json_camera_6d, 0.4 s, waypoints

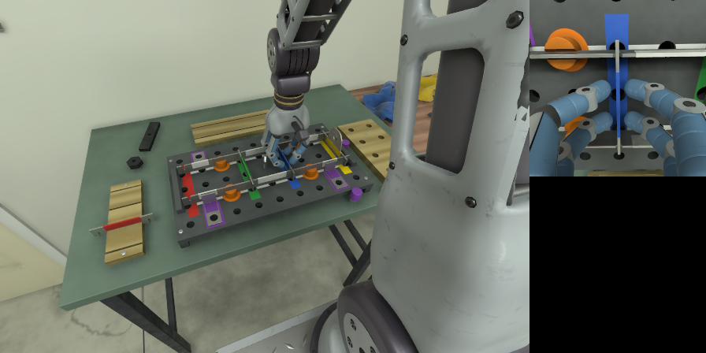R 48 -49 625, 0 68 73, -94 25 -23, 12, tips 18 -14 146, 18 15 146, -18 14 146, -18 -13 146. Camera 461, 0 -68 -73
{"arm": {"position": [0.048, -0.049, 0.625], "rotation": [0.341, 0.689, -0.640, -0.940, 0.250, -0.233], "gripper": 0.012, "thumb": [0.018, -0.014, 0.146], "index": [0.018, 0.015, 0.146], "middle": [-0.018, 0.014, 0.146], "ring": [-0.018, -0.013, 0.146]}}

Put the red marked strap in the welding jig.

{"arm": {"position": [0.045, -0.065, 0.606], "rotation": [0.333, 0.691, -0.642, -0.943, 0.244, -0.227], "gripper": 0.017, "thumb": [0.018, -0.016, 0.146], "index": [0.018, 0.016, 0.147], "middle": [-0.018, 0.017, 0.147], "ring": [-0.018, -0.017, 0.146]}}
